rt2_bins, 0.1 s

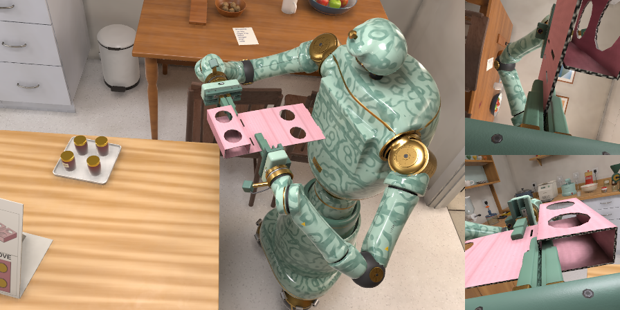R 482 -52 395, 1 100 1, 100 -1 0, 2. L 434 36 376, -1 -100 -1, 1 -1 100, 2. Base. Camera 860 709 1225, -30 -57 -76, -93 34 11

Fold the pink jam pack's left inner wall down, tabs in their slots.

0 127 128 128 128 128 128 255 128 128 128 128 128 128 255 128 128 128
